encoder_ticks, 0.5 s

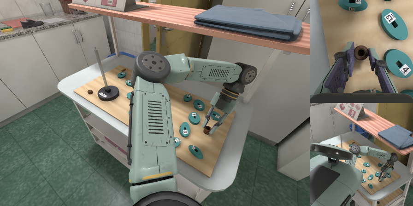R joints -24 109 103 91 57 102 -30, 646 -131 49, -39 26 -88, 55 83 0, 28. Torso joints 584. Base. Head 13 44. Camera 236 18 538, 71 16 -69, 22 -97 0
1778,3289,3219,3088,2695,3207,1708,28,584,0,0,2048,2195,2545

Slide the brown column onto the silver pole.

1698,3340,3161,3168,2706,3231,1797,22,584,0,0,2048,2195,2545
